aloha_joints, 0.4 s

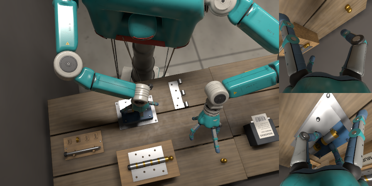R joints 79 8 -97 81 79 -68 70, 358 38 937, 0 -2 -100, 93 37 0, 33, tips 0 -23 122, 88 0 115, 0 23 123, -89 0 114. L joints 50 74 -69 127 35 -68 12, 459 328 1055, 59 7 -81, -37 91 -19, 99, tips 0 56 123, 94 0 110, 0 -56 123, -94 0 110. Torso joints 620. Base. Camera 619 85 1943, -32 -6 -95, -17 99 0
[0.871, 1.297, -1.205, 2.214, 0.612, -1.181, 0.213, 0.78, 0.000, 0.056, 0.123, 0.094, 0.000, 0.110, 0.000, -0.056, 0.123, -0.094, 0.000, 0.110, 1.377, 0.138, -1.687, 1.417, 1.380, -1.180, 1.230, 0.26, 0.000, -0.023, 0.122, 0.088, 0.000, 0.115, 0.000, 0.023, 0.123, -0.089, 0.000, 0.114, 0.620, 0.000, 0.000, 0.000]

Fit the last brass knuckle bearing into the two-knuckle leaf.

[0.873, 1.294, -1.205, 2.214, 0.614, -1.184, 0.213, 0.78, 0.000, 0.056, 0.123, 0.097, 0.000, 0.108, 0.000, -0.057, 0.123, -0.097, 0.000, 0.108, 1.422, 0.269, -1.653, 1.521, 1.426, -1.197, 1.189, 0.28, 0.000, -0.024, 0.123, 0.093, 0.000, 0.111, 0.000, 0.024, 0.123, -0.096, 0.000, 0.109, 0.620, 0.000, 0.000, 0.000]
